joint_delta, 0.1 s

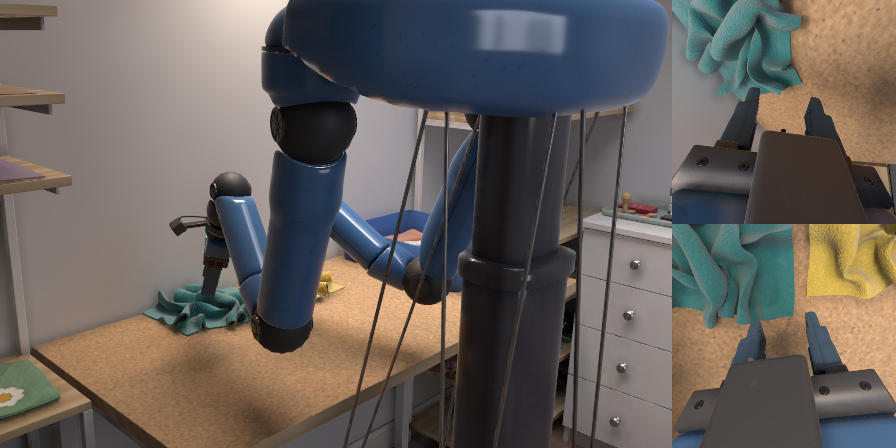R joints -19 12 113 -6 -106 16, 528 -84 102, 35 1 -94, 1 -100 0, 46. L joints -18 14 115 -7 -107 -110, 542 97 126, 38 0 -92, -76 57 -31, 52. Torso joints 602. Base. Camera -632 842 615, 70 -66 -26, -68 -73 1

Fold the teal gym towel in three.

R502507488503495504500 L500500500500500500500 B500500500
